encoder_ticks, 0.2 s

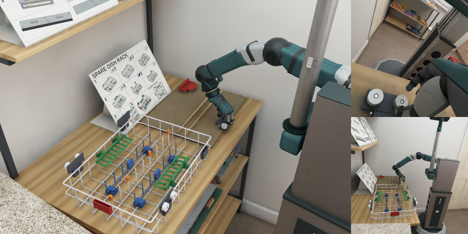R joints -89 72 57 86 -165, 91 524 53, 16 2 -99, -23 -97 -5, 21, tips 15 21 124, 15 72 125, 6 44 74. Torso joints 752. Base. Camera -1046 -105 998, 63 51 -58, 63 -78 0
1033,2865,2697,3027,176,21,15,21,124,15,72,125,6,44,74,752,0,0,2048

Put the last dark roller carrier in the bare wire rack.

1027,2757,2893,2837,309,21,15,22,124,15,72,125,6,44,74,751,0,0,2048
